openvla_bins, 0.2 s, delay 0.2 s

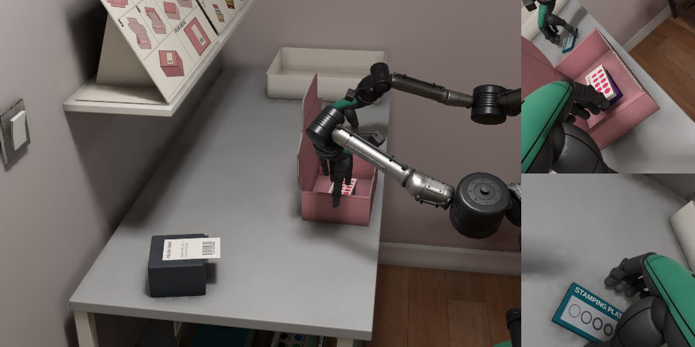R 226 -106 2125, -1 89 46, -72 -32 62, 73, tips 15 3 124, 21 90 125, 4 91 125, -12 92 122, -27 91 108. L 175 36 1661, 2 89 45, -29 44 -85, 88, tips 15 5 124, 21 -98 125, 4 -98 125, -12 -99 122, -27 -95 107. Base. Camera 1706, -2 -89 -45

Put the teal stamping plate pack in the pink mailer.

129 131 129 128 128 128 194 128 128 128 128 128 128 128 128 128 128 128 128 128 128 128 128 128 128 128 128 128 235 128 128 128 128 128 128 128 128 128 128 128 128 128 128 128 128 128 128
